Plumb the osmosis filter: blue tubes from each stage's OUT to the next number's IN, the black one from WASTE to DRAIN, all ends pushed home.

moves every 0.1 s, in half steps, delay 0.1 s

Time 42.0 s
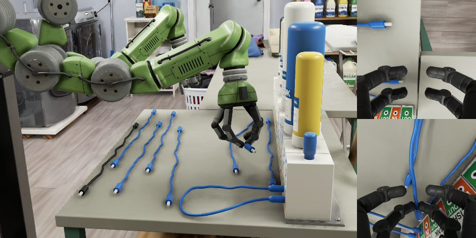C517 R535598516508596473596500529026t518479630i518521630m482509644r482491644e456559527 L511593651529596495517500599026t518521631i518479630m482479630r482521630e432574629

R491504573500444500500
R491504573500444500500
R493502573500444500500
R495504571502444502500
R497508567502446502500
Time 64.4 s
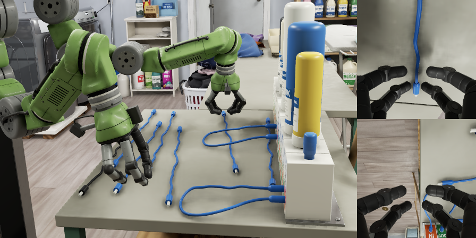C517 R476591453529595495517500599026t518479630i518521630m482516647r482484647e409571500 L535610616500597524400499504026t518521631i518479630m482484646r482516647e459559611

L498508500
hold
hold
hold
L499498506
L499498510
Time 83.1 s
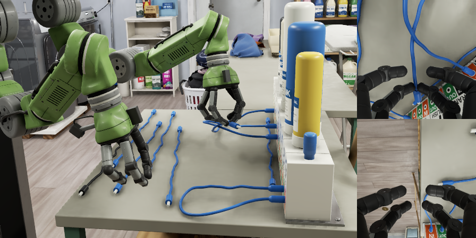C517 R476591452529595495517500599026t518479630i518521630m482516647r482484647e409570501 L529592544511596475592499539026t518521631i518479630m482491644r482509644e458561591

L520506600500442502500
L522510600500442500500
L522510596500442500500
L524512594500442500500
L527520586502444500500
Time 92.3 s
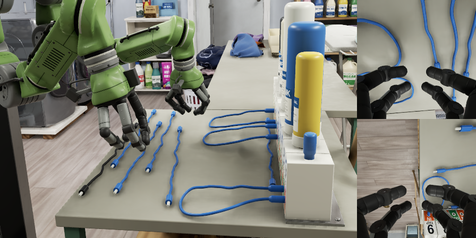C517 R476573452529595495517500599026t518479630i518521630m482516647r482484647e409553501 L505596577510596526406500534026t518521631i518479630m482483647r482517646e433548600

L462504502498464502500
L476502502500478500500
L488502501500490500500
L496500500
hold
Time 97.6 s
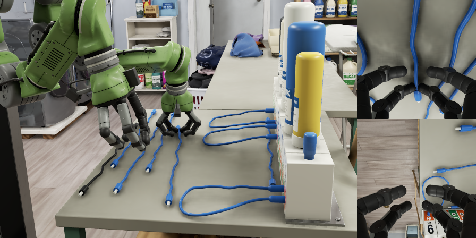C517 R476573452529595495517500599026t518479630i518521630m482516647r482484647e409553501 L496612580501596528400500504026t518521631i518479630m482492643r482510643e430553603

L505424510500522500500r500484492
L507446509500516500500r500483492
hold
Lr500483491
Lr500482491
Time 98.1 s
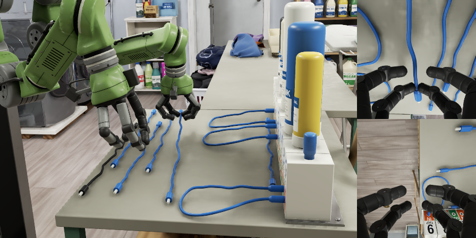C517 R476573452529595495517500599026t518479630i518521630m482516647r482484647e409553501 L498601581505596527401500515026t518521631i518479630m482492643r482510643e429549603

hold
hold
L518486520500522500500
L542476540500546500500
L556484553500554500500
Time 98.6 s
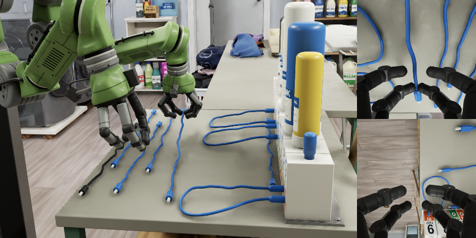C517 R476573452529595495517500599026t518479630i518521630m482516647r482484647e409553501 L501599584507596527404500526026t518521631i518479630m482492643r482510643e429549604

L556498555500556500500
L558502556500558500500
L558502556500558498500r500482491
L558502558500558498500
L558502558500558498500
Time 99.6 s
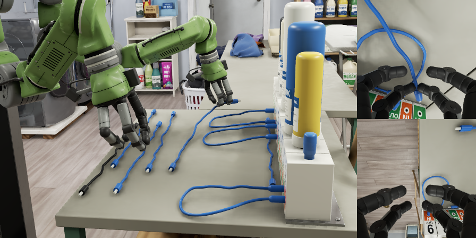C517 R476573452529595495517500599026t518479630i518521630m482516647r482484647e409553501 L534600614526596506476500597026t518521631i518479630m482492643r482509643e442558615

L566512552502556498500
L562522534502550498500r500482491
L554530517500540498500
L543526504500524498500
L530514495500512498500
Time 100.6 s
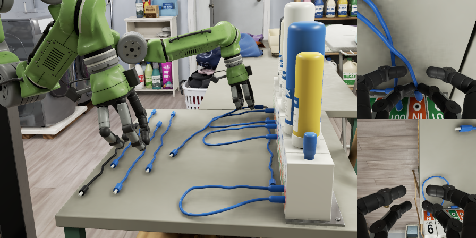C517 R476573453529595495517500599026t518479630i518521630m482516647r482484647e409553501 L554607623527596494523500597026t518521631i518479630m482492643r482509643e460552622

L498500500
hold
L498498500500502500500
L502498500500504500500
L506496499500508500500
L510494501500512500500
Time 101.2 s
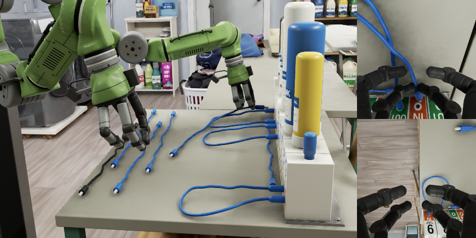C517 R476573452529595495517500599026t518479630i518521630m482516647r482484647e409553501 L555607622526596493525500597026t518521631i518479630m482492643r482509643e461552622

L510492501500512498500
L508496499500510498500
L508496499500508500500
L508498499
L506502499
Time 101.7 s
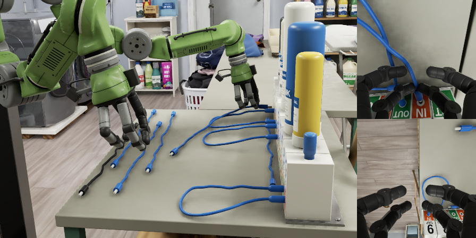C517 R476573453529595495517500599026t518479630i518521630m482516647r482484647e409553501 L558606622526596491534500594026t518521631i518479630m482492643r482509643e464550623

L506504499
L508500499
L510498497
L510496497r500482491
hold
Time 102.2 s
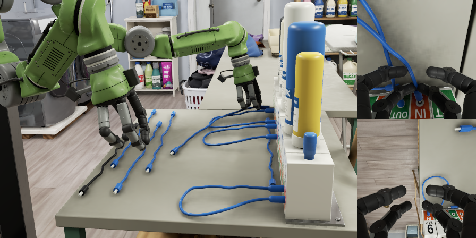C517 R476573453529595495517500599026t518479630i518521630m482516647r482484647e409553501 L559607622525596491534500594026t518521631i518479630m482492643r482509643e466548623

hold
Lm500517492
hold
L500498500m500518491
L490498505
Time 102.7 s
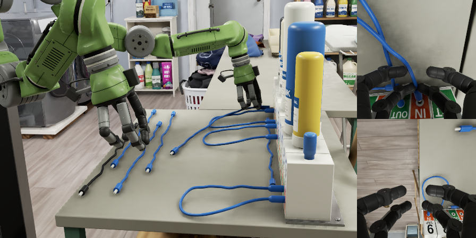C517 R476573453529595495517500599026t518479630i518521630m482516647r482484647e409553501 L559607622525596491534500594026t518521631i518479630m482492643r482509643e467548623

L481500510
L473502513
L475500509
L486498503
hold
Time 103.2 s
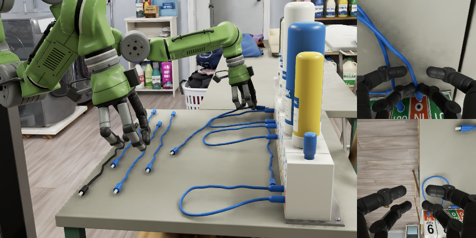C517 R476573452529595495517500599026t518479630i518521630m482516647r482484647e409553501 L555607624526596491534500594026t518521631i518479630m482492643r482509643e462551623

hold
L498500500
hold
L496498500
hold
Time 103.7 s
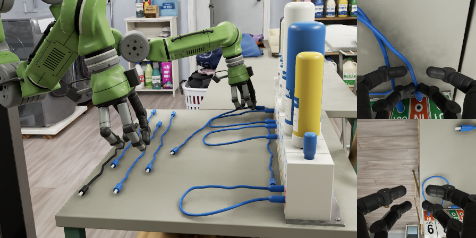C517 R476573452529595495517500599026t518479630i518521630m482516647r482484647e409553501 L555608624526596491534500594026t518521631i518479630m482492643r482509643e462552623

hold
hold
L502496498
L506494495500502496500
L509492493497502494500
L509494491497502494500
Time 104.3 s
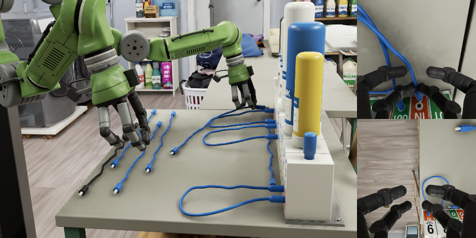C517 R476573453529595495517500599026t518479630i518521630m482516647r482484647e409553501 L556607623527596491535500594026t518521631i518479630m482492643r482509643e462551623

L510494495
L508500497
L508502499
L508502499
L508500499
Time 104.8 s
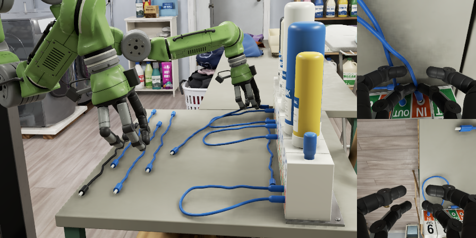C517 R476573453529595495517500599026t518479630i518521630m482516647r482484647e409553501 L559607622529595489536500593026t518521631i518479630m482492643r482509643e463551623

L510496499
hold
hold
L502498498
hold
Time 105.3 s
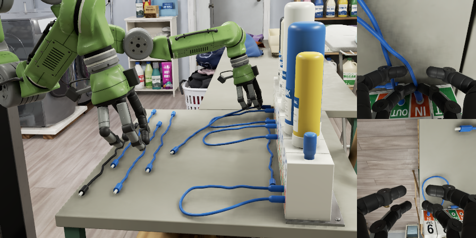C517 R476573453529595495517500599026t518479630i518521630m482516647r482484647e409553501 L560607622529595489536500593026t518521631i518479630m482492643r482509643e465550623

hold
L502496500
L504496500
L510494499
L518494496
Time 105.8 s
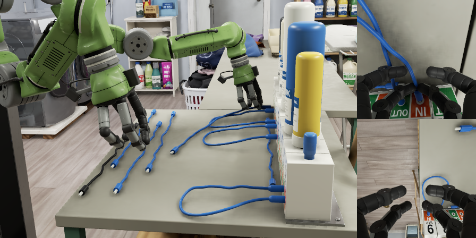C517 R476573453529595495517500599026t518479630i518521630m482516647r482484647e409553501 L560607622529595489536500593026t518521631i518479630m482492643r482509643e465549623

L524496496
L530494495
L531492493
L527492493m500518491
L527492493
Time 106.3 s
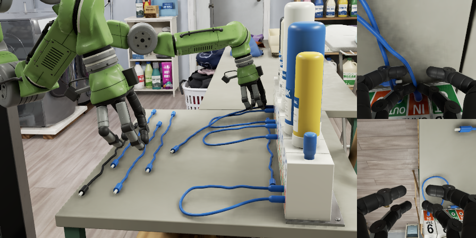C517 R475573453530595495517500599026t518479630i518521630m482516647r482484647e409553501 L563607622528596490536500593026t518521631i518479630m482492643r482509643e470546623

L523494494
L518494494
L510494497
L504494498
L500494498
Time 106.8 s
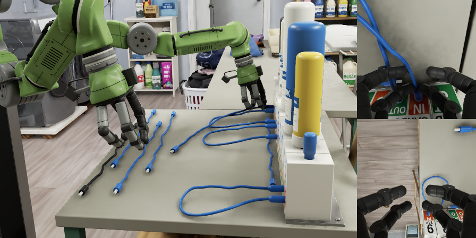C517 R475573453530595495517500599026t518479630i518521630m482516647r482484647e409553501 L563607622528595489536500593026t518521631i518479630m482491642r482508643e469546623

L500494496
hold
hold
hold
hold
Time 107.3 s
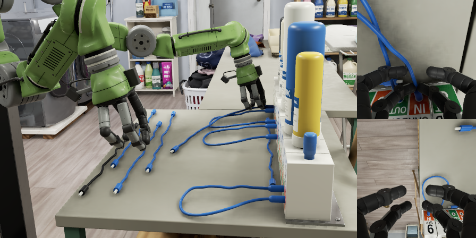C517 R476573453529595495517500599026t518479630i518521630m482516647r482484647e409553501 L563607621529595489536500593026t518521631i518479630m482492643r482509643e468547623

Lm500492504r500511499
Lr500513498
Lr500512497
Lr500508500
Lr500500503
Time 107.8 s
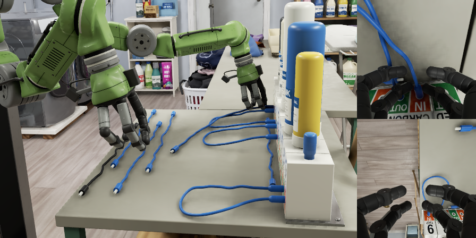C517 R476573452529595495517500599026t518479630i518521630m482516647r482484647e409553501 L564606621529595489536500593026t518521631i518479630m482486646r482519641e468547623

L496498502m500499500r500495504
Lr500495504
hold
hold
L492486503500504500500r500499501
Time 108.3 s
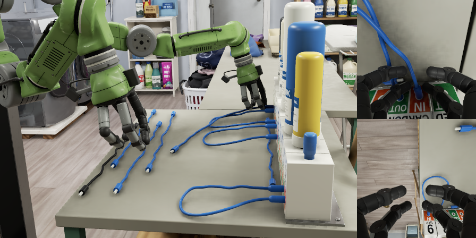C517 R476573453529595495517500599026t518479630i518521630m482516647r482484647e409553501 L563606621529595489536500593026t518521631i518479630m482484647r482518646e468547623

L484470506500512500500
L468450501500524500500
L449442489500536500500
L434458461500548500500
L425482433500552502500
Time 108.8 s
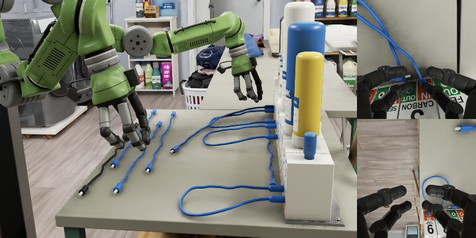C517 R476573453529595495517500599026t518479630i518521630m482516647r482484647e409553501 L557597621527595485551499586026t518521631i518479630m482484647r482517647e463548624

L421498418500554504500
L421502416500554504500
L421504414500554502500
L423504413500552502500
L423504413500552502500
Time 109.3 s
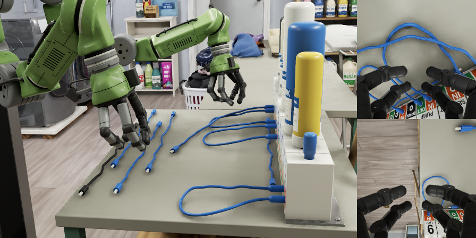C517 R476573452529595495517500599026t518479630i518521630m482516647r482484647e409553501 L537596600517595475585499552026t518521631i518479630m482484647r482517647e451554617

L423504411500554502500
L422504409500554504500
L422504409500552504500
L424502409500552502500
L424502409500552502500
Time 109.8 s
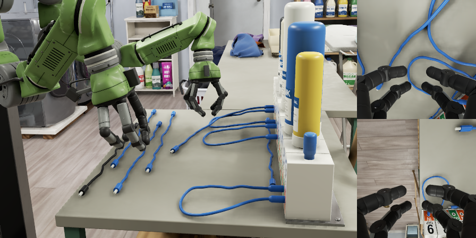C517 R476573452529595495517500599026t518479630i518521630m482516647r482484647e409553501 L516597576502596472600500507026t518521631i518479630m482484647r482517647e442556610

L429504415500550502500
L436502424500544502500
L452502445500532500500
L470500467498520500500
L486500485
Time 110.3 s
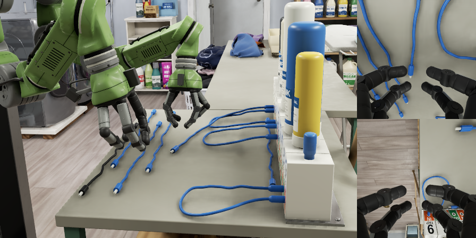C517 R476573452529595495517500599026t518479630i518521630m482516647r482484647e409553501 L499598555491596475594500466026t518521631i518479630m482484647r482517647e437557603

hold
hold
L498498504500500500500
L498498502
L498500502
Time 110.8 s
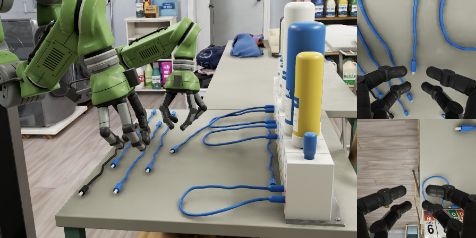C517 R476573452529595495517500599026t518479630i518521630m482516647r482484647e409553501 L497598553490596475593500462026t518521631i518479630m482484647r482517647e437556602

L499508508500502500500
L499520514
L500540522500504500500
L501554526
L500552518
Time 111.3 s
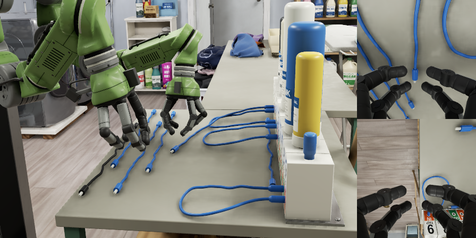C517 R476573452529595495517500599026t518479630i518521630m482516647r482484647e409553501 L497604556489596475592501460026t518521631i518479630m482484647r482517647e436559603

L499542508
L498530502
L498520502
L498510502
L498504502500502500500
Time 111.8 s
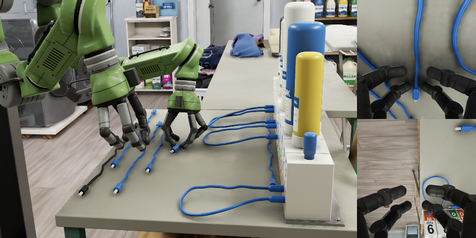C517 R476573452529595495517500599026t518479630i518521630m482516647r482484647e409553501 L498613558489596475592500460026t518521631i518479630m482484646r482516646e435564605

hold
hold
Lm500520491r500480491
Lm500522490r500479490
hold
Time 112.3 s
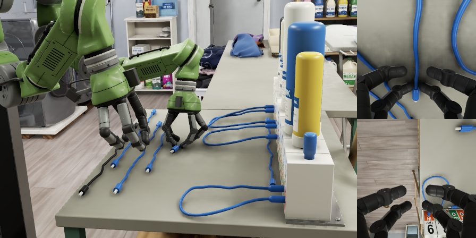C517 R476573452529595495517500599026t518479630i518521630m482516647r482484647e409553501 L498614558489596475591500459026t518521631i518479630m482491644r482509644e435564604

Lr500485492
Lr500484492
hold
hold
hold
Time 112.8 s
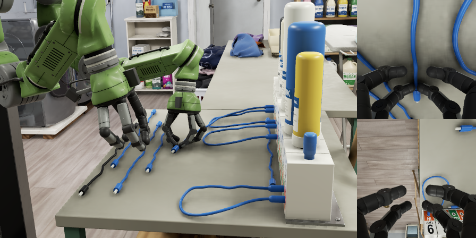C517 R476573452529595495517500599026t518479630i518521630m482516647r482484647e409553501 L497614558489596475591500459026t518521631i518479630m482491643r482509644e435564604

hold
hold
L498484502500498500500
L498466502500496500500
L501436506500490500500
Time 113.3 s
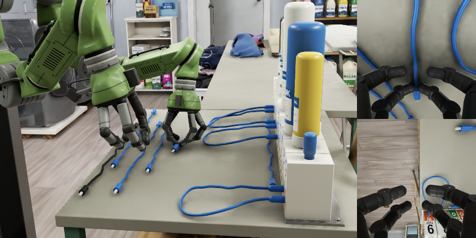C517 R476573452529595495517500599026t518479630i518521630m482516647r482484647e409553501 L497611558489596475592500460026t518521631i518479630m482491644r482509644e435563604

L505412512500482500500
L519410526500466500500
L534426541500452500500e513472511
L547458549500444500500
L554486553498442500500
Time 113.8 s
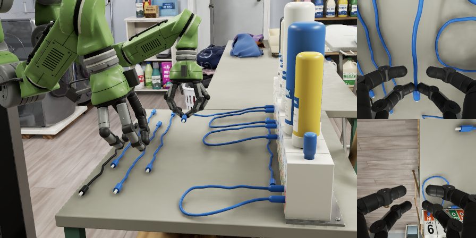C517 R476573452529595495517500599026t518479630i518521630m482516647r482484647e409553501 L503592564497596473599500489026t518521631i518479630m482491643r482509644e436555606

L554502553500442500500
L554506553500440500500
L554506553500440500500
L553506551500440500500
L555506549502442498500
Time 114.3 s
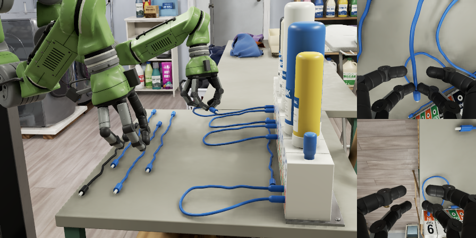C517 R476573452529595495517500599026t518479630i518521630m482516647r482484647e409553501 L519592578511596475590501544026t518521631i518479630m482491643r482509644e439555610

L557506548502442498500
L557506546500440498500
L557508544500440498500
L558516538502442500500
L557528530502446500500
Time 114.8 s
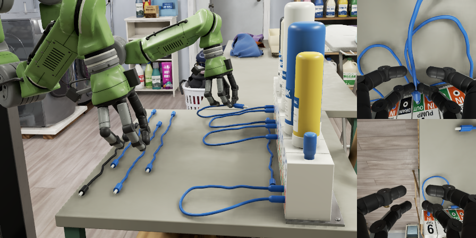C517 R476573452529595495517500599026t518479630i518521630m482516647r482484647e409553501 L535595591523596485553501585026t518521631i518479630m482491643r482509644e446554612

L550544515500456498500
L540554500500468498500
L533542493502482498500
L525524491502492498500
L513510493
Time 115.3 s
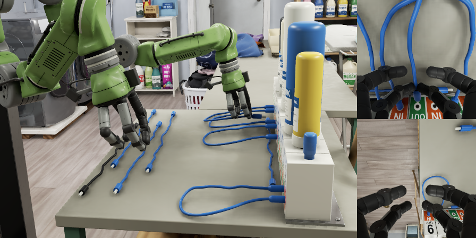C517 R476573452529595495517500599026t518479630i518521630m482516647r482484647e409553501 L548606593526596493524500597026t518521631i518479630m482491643r482509644e455553610

hold
hold
hold
hold
hold
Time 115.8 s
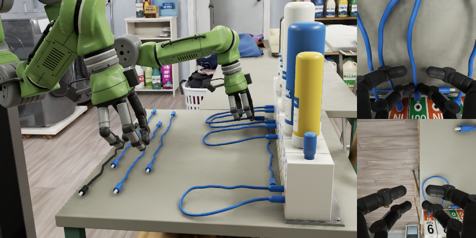C517 R476573452529595495517500599026t518479630i518521630m482516647r482484647e409553501 L549607592526596494524500597026t518521631i518479630m482491643r482509644e456553609

hold
L498498502
hold
hold
L504496502500502498500
L510496501
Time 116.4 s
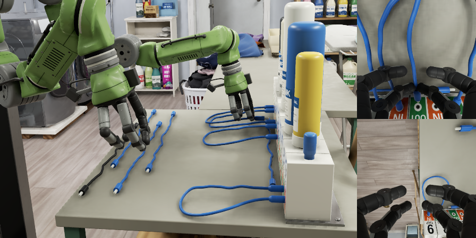C517 R476573452529595495517500599026t518479630i518521630m482516647r482484647e409553501 L549607592526596494524500597026t518521631i518479630m482491643r482509644e456553609

L514494501498504496500
L514496499498504496500
L512498499
L508502499500502500500
L508502499
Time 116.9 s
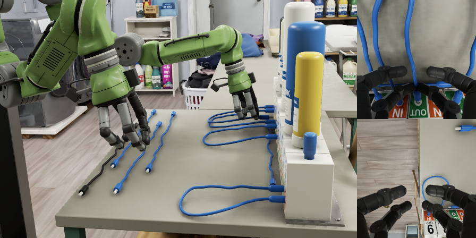C517 R476573452529595495517500599026t518479630i518521630m482516647r482484647e409553501 L553606592528596492526500596026t518521631i518479630m482491643r482509644e459552609

L508502501
L508498501
L508498499
Lr500484491
L504496500r500483491
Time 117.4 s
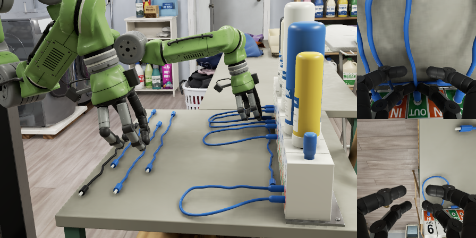C517 R476573452529595495517500599026t518479630i518521630m482516647r482484647e409553501 L555607592528596492527500596026t518521631i518479630m482491643r482509644e461550609

hold
L504496500r500482490
L506496499
L512494497
L520492496
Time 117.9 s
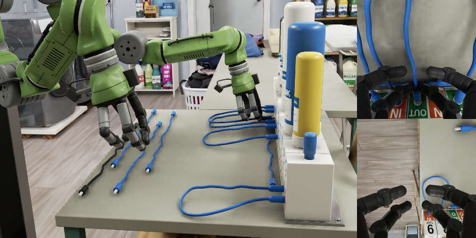C517 R476573452529595495517500599026t518479630i518521630m482516647r482484647e409553501 L555607592528596492527500596026t518521631i518479630m482491643r482508643e462550609

L526494495
L532494495m500515492
L533492493m500516492r500482490
L535488492
L527494493
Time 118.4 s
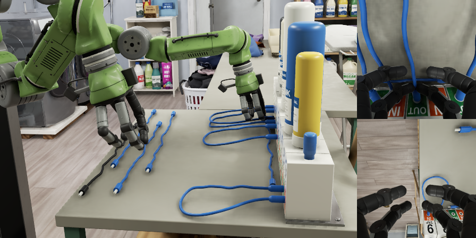C517 R475573453530595495517500599026t518479630i518521630m482516647r482484647e409553501 L558607592527596492527500596026t518521631i518479630m482490643r482507642e466547608

L523494494
L518494494
L510494497
L502496498
L498496498
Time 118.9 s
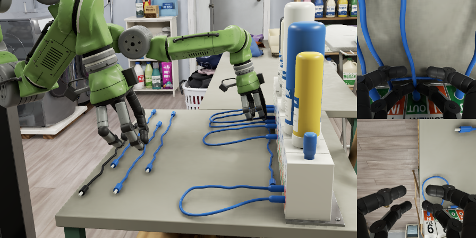C517 R475573453530595495517500599026t518479630i518521630m482516647r482484647e409553501 L559607592527596492527500596026t518521631i518479630m482490643r482508642e466547608

hold
hold
Lm500508496r500491496
Lm500486499r500516501
Lm500488497r500515500
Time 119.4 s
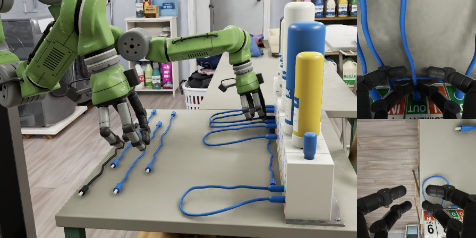C517 R476573452529595495517500599026t518479630i518521630m482516647r482484647e409553501 L558607591528596492527500596026t518521631i518479630m482490643r482508643e464548609

L500498498m500488497r500514499
Lm500496502r500506501
Lm500503505r500498503
Lm500507504r500495504
Lm500505503
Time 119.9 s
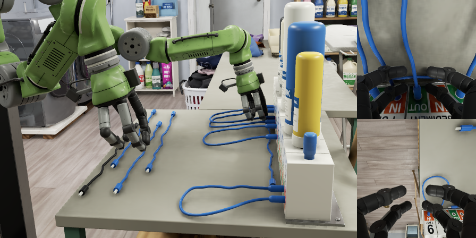C517 R476573452529595495517500599026t518479630i518521630m482516647r482484647e409553501 L559607591528596492527500596026t518521631i518479630m482478643r482522644e464548609

Lm500503502r500496501
hold
hold
hold
R507502509 L492484503
